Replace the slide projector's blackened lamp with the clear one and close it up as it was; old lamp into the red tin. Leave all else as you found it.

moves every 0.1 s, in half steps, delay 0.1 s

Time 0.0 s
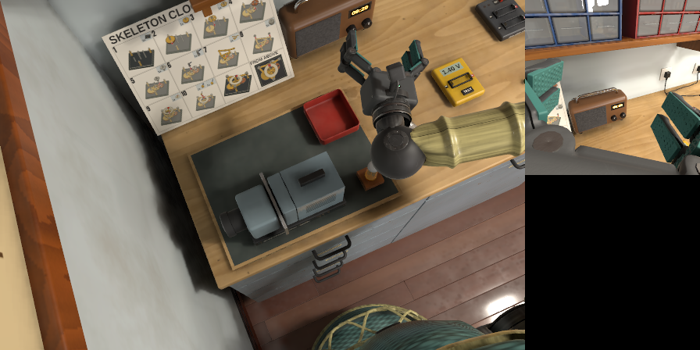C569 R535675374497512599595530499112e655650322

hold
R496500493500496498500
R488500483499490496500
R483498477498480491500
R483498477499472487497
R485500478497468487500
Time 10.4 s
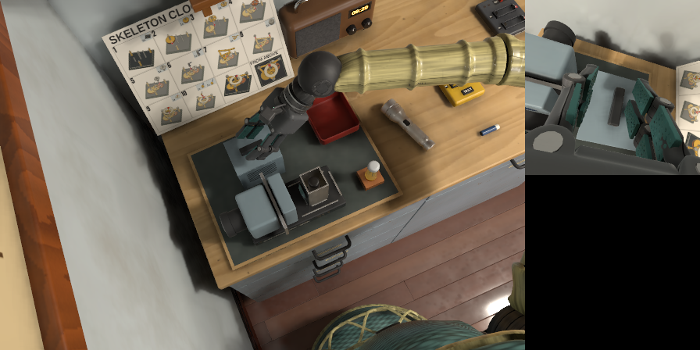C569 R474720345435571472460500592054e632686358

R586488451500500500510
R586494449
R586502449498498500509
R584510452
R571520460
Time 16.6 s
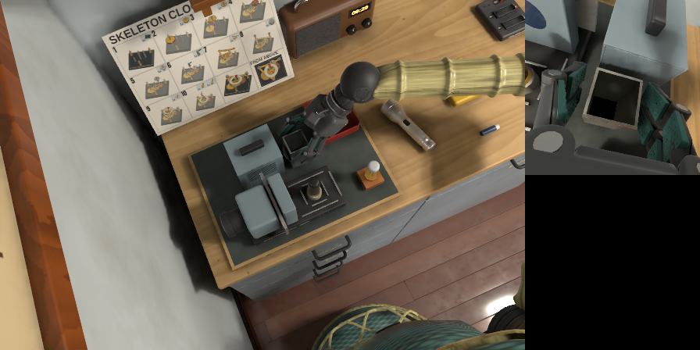C569 R492743356436572472460500592072e649701359

R501420494
R507420479500500500494e506460483
R517434455
R528452435500500500489
R536470420
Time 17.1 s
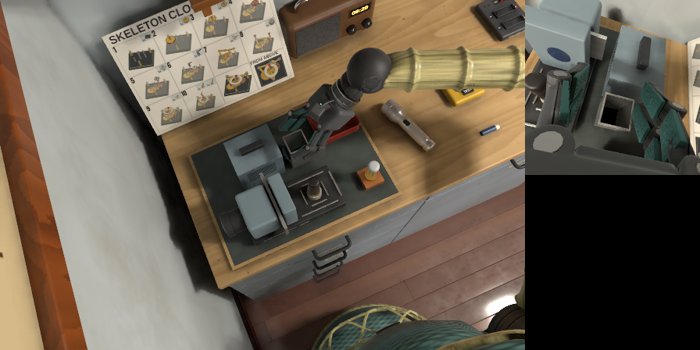C569 R496726347436572473461500592058e653692354

R537486416500500500492
R534500418
R528514437
R515528463
R508528483
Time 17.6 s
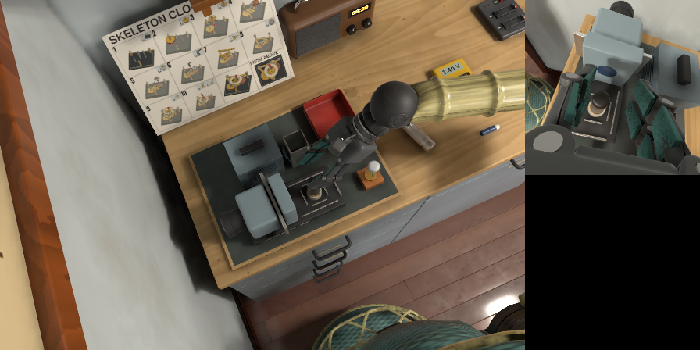C569 R504727329436572473461500592050e661690349

R501516494
hold
hold
hold
R496526499
R493552496
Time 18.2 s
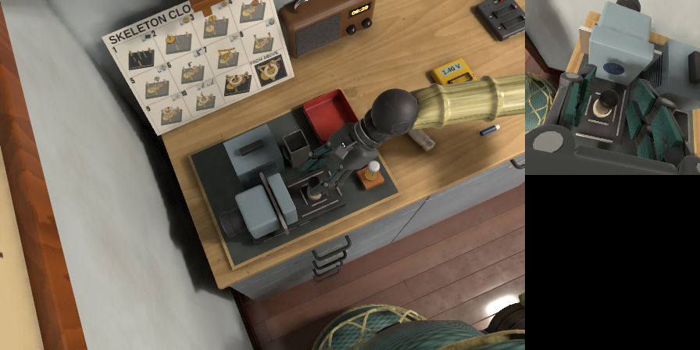C569 R504729329436572473461500592050e661692350

R491560496
R493552496500500502491
R497538497
R498524500500500500500
R498510500
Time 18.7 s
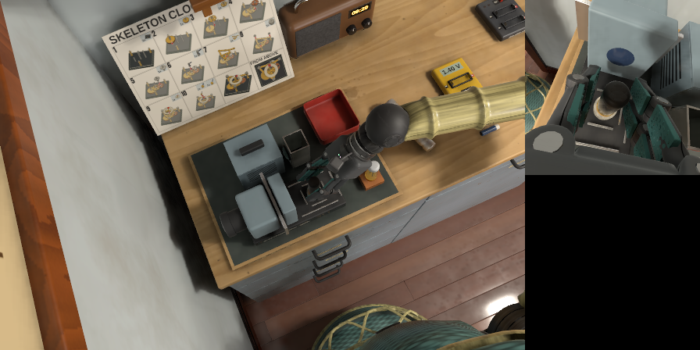C569 R503742328436571472461500592041e660696352

hold
hold
R500500500500500500475
hold
hold
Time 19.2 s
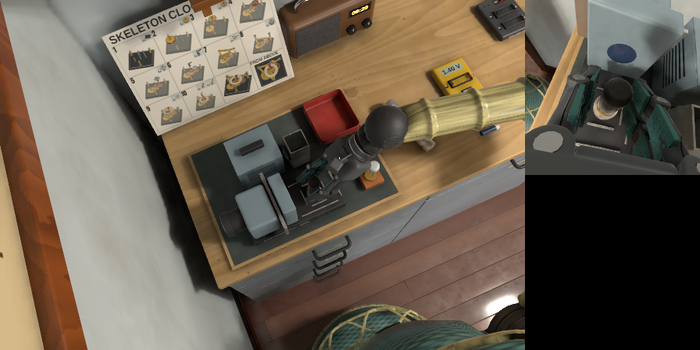C569 R502743328436572472460500592028e659696352

hold
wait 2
R500488500
R500474498
R500468498
R498474500
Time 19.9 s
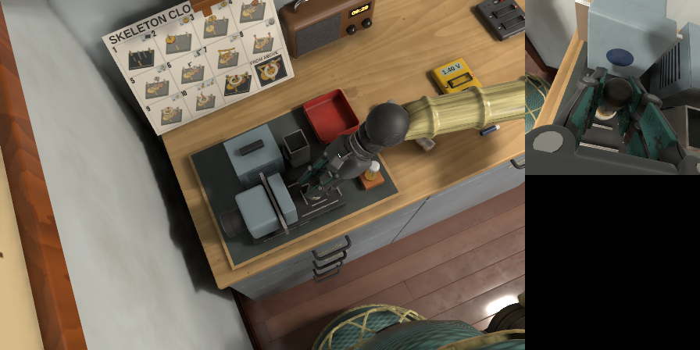C569 R502739328436572472460500592026e660694352

R498484500
hold
hold
hold
R504486519
R511472542
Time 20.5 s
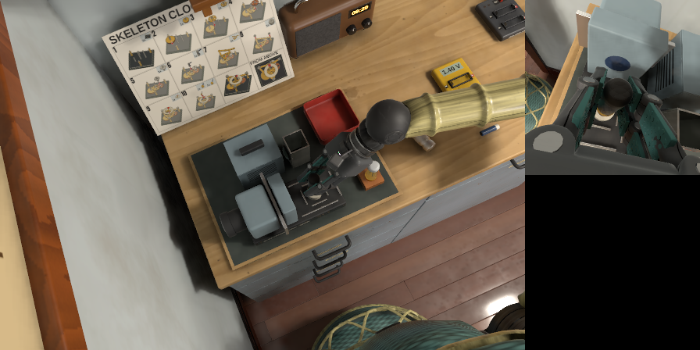C569 R502737328436572472460500592026e660694351

R518472570
R521482592
R523494602
R524500605
R523504602
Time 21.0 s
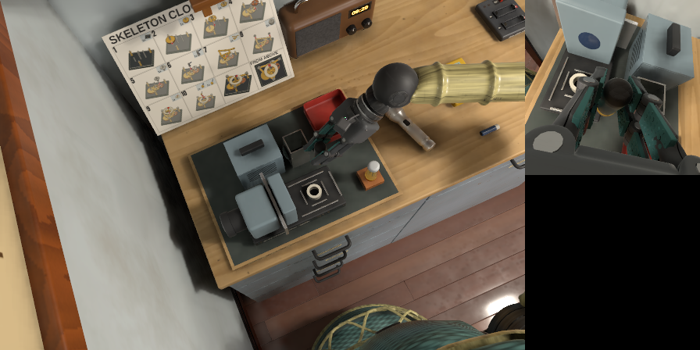C569 R508732350436571472460500592026e664701352

R522506604
R523514602
R522520596
R518530572
R510532546
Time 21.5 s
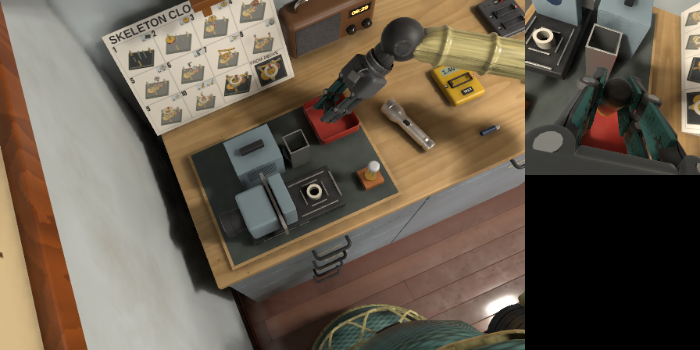C569 R514736377436571472460501592026e664707354

R504522519
hold
hold
hold
hold
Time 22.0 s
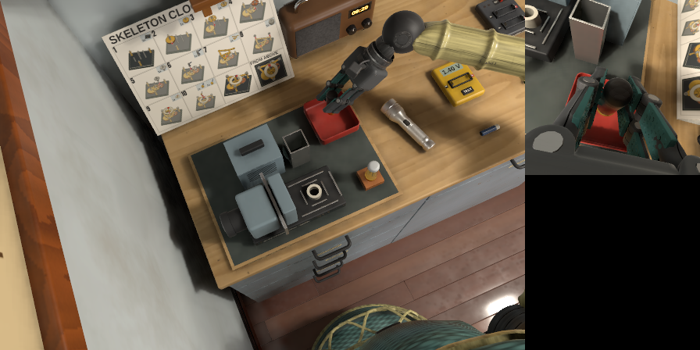C569 R515739381436571472461500592026e664708354

hold
hold
hold
R498498500
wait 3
R499522498
R499544498
R500548500
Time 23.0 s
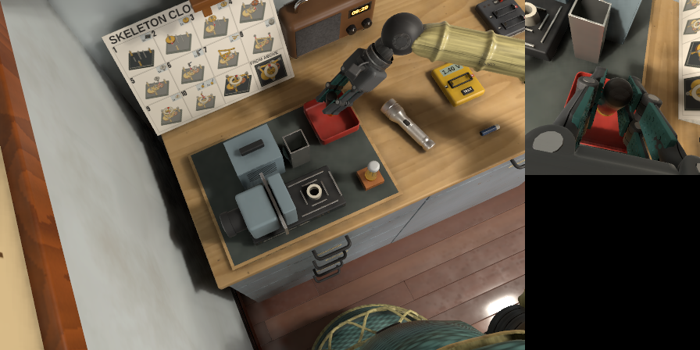C569 R515744381436572472460500592026e664710354

R500538500
R499526498
R499518498
R500510500
R500504500
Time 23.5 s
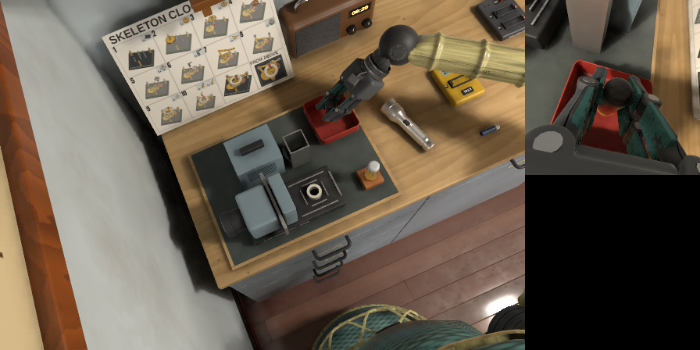C569 R515750381436571472460500592026e665713355

hold
hold
R498502500500500500524
hold
hold
hold
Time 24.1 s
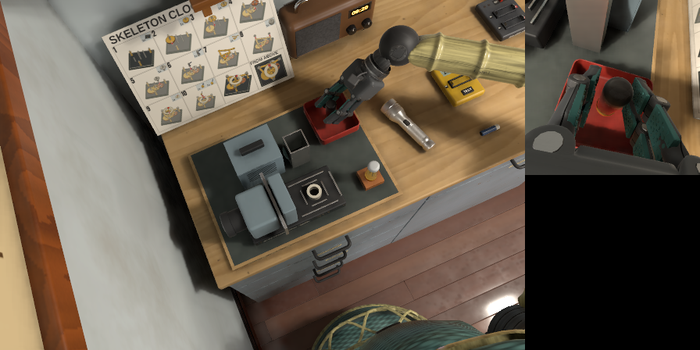C569 R515751381436571472461500592050e665713355

hold
hold
R500486500
R500460500
R500432498
R499414494
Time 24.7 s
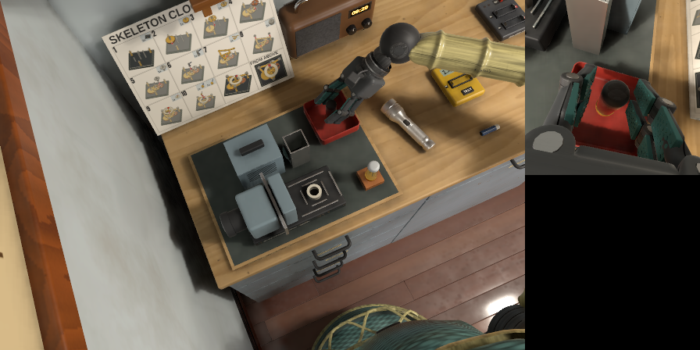C569 R515745381435571472461500592050e665710354

R510418478
R525436455
R541460432
R547480415
R551494407
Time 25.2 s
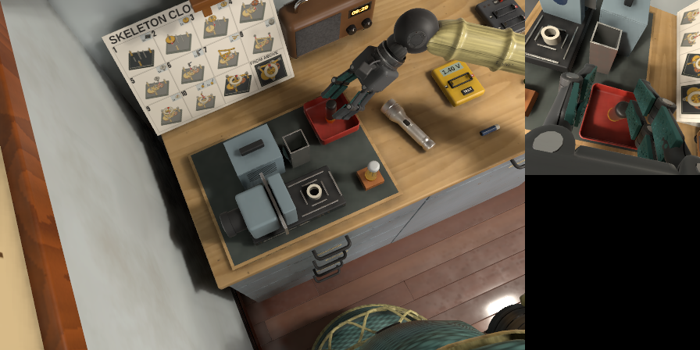C569 R521729370435571473461500592050e674705347

R553500408
R553506408
R551512407
R544518420
R533524442
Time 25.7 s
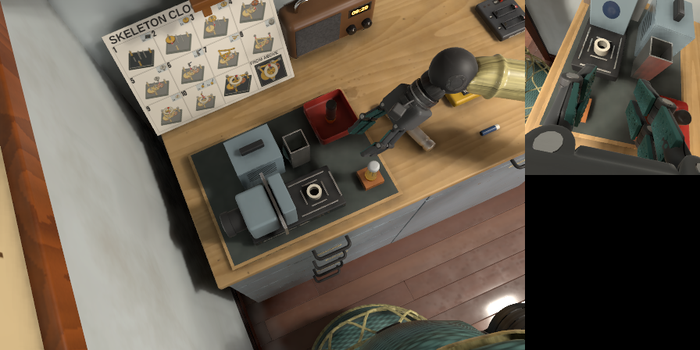C569 R535730345435571473461499592050e690709336

R518524467
R507512487
hold
hold
hold
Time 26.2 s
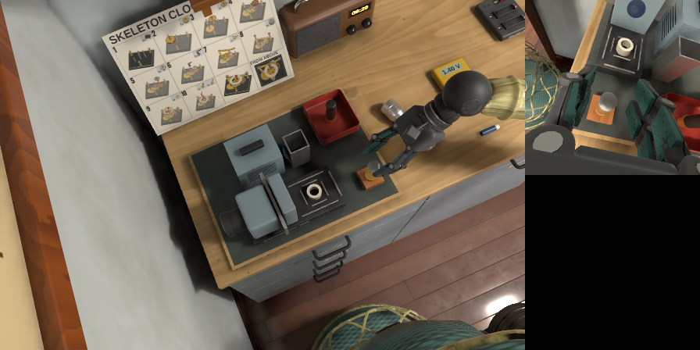C569 R539734339436571473461500592050e693711334

R496520499
R495538497
R492554498
R492558498500500500497
R494550499500500500497
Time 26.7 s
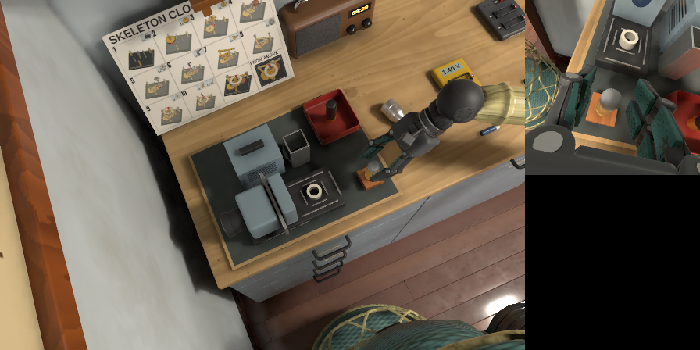C569 R538744339436571472460500592049e693714335

R497532497500500500491
R499520498
R498514500
R500508500
hold
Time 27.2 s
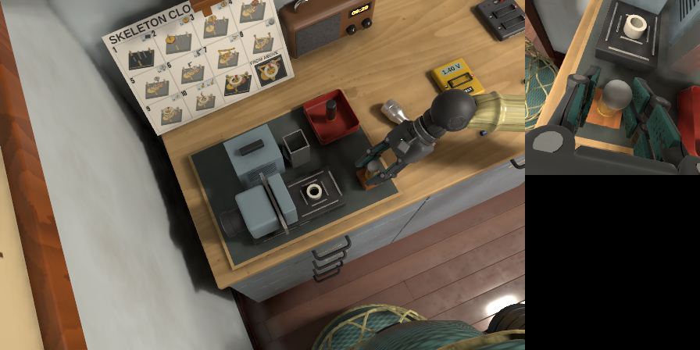C569 R537750339436571472460500592040e693716335

hold
R498500500500500498475
hold
R498500500500500500500
hold
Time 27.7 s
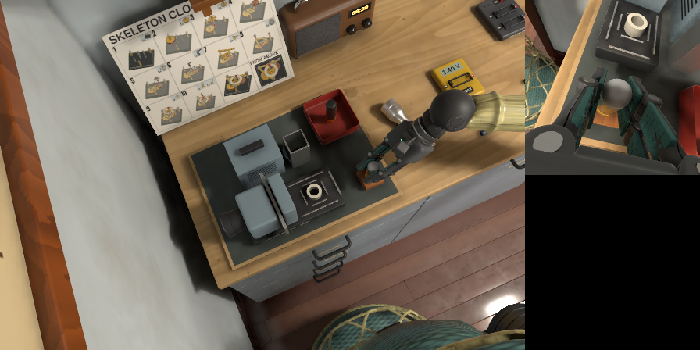C569 R537750339436572472460500592026e693715335

hold
hold
R500482500
R498464500
R487448495
R472444489
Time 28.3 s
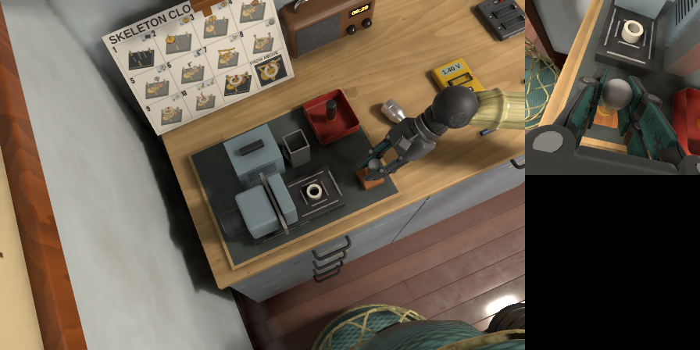C569 R536743339436572472460500592026e692713336

R447450483
R424458475
R408472472
R406484471
R408492472
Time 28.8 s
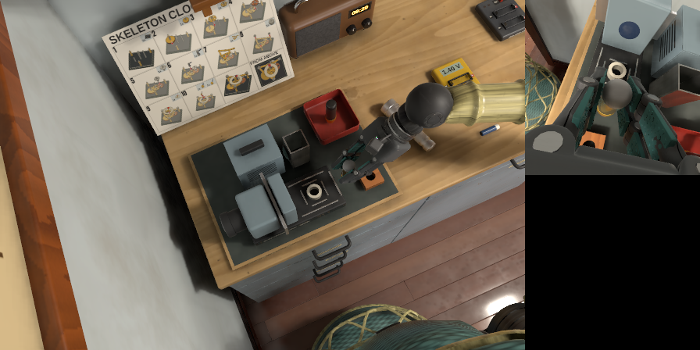C569 R517734332437572472460501592026e674699346

R414500473
R435514478
R460522486
R483516494
hold
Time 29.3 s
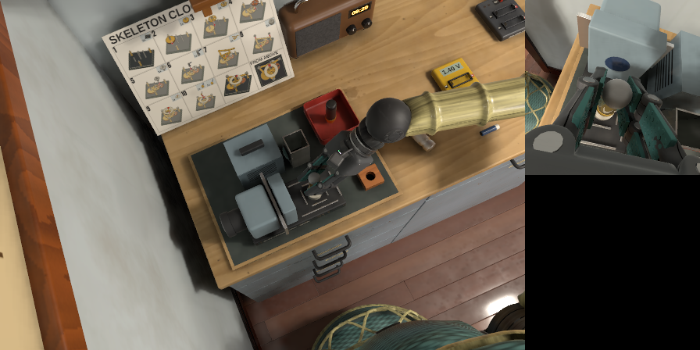C569 R502737328436572472460500592026e659694352

hold
hold
R500510500
R500520500
R500524500
R502522500
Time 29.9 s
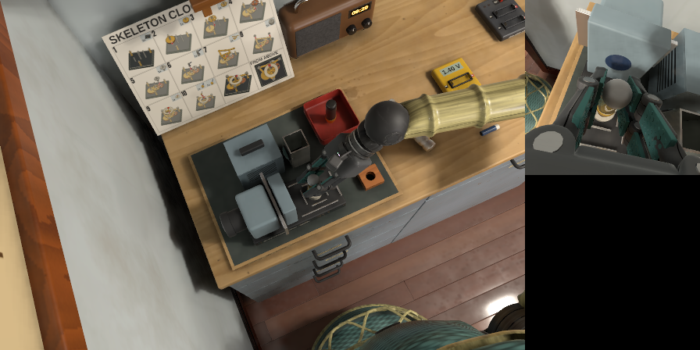C569 R502740328436572472460500592026e659695352

R498522500
R500518500
R500518500
R500524500
R498524500
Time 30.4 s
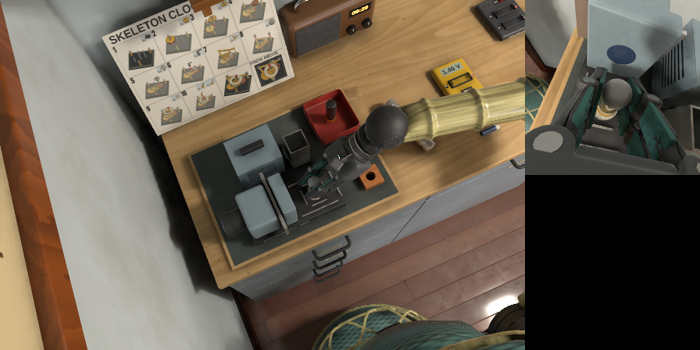C569 R502743328435571472460500592026e660696352

hold
hold
hold
R498508500
R498498500
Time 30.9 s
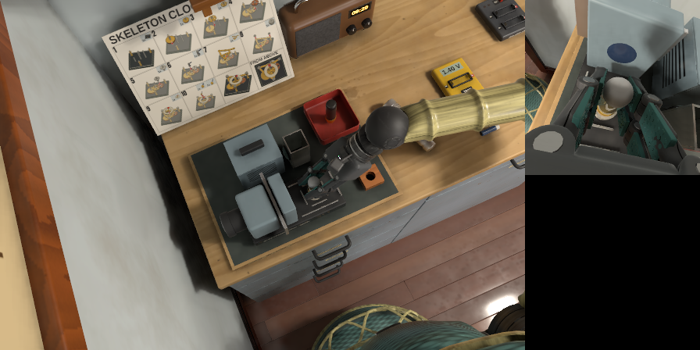C569 R502744328435571472460500592026e660697352

R499496498
hold
hold
R498496500500500500524
hold
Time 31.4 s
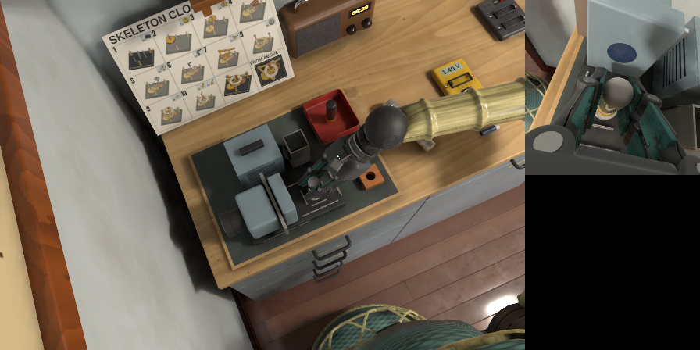C569 R502743328436571472460500592029e659696352

hold
hold
R500488498
R500464498
R500438500
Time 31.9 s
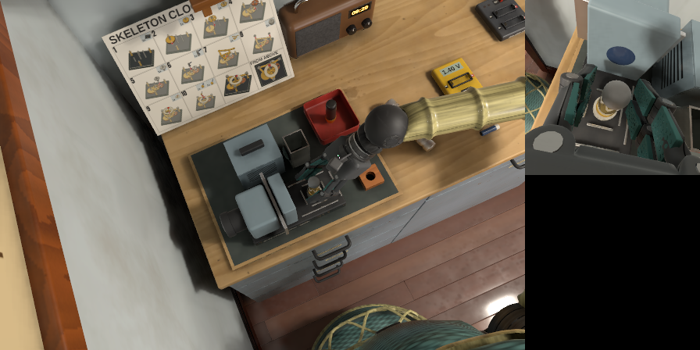C569 R502740328436571472460500592050e660695352

R500420502
R494424515500500500505
R488444534
R480472559498500500510
R474494582500500502500
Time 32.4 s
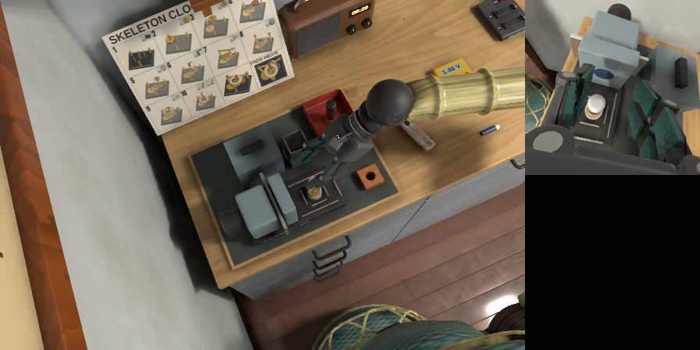C569 R500723335436572472461500592063e657691351

R472510592499500504509
R474522590
R478534573
R485540546
R493532521
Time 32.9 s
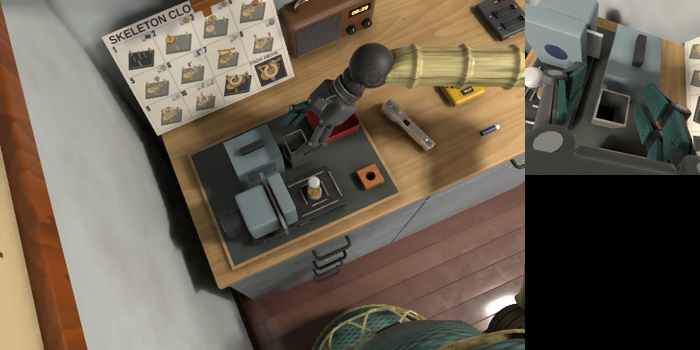C569 R494730355435570471460501592072e651698357

R499516506
R500504500
hold
hold
R494526499
R491550496
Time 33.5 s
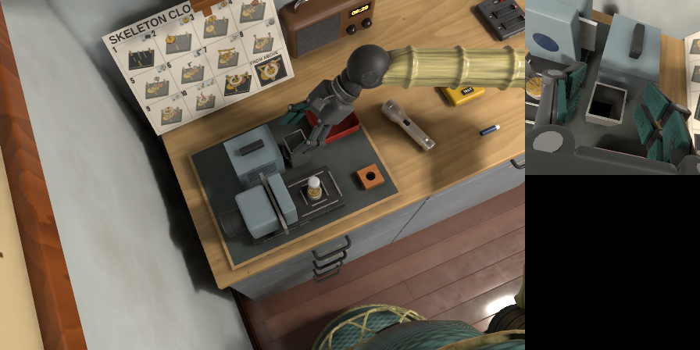C569 R494732356435570472461500592072e651699358

R491558496
R493548496500500500492
R495536495
R496524499
R500512500
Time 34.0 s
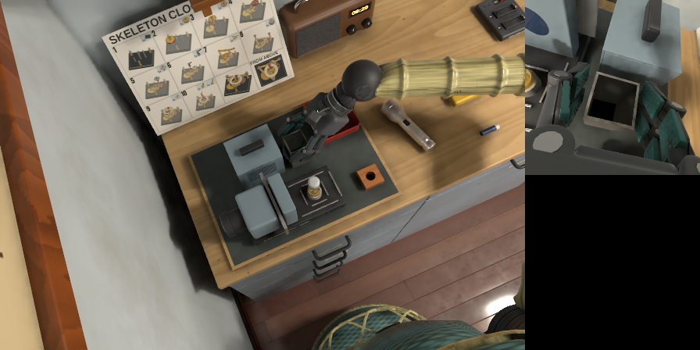C569 R492745355435570472460500592064e649704359

hold
hold
R498498500500500500475
hold
hold
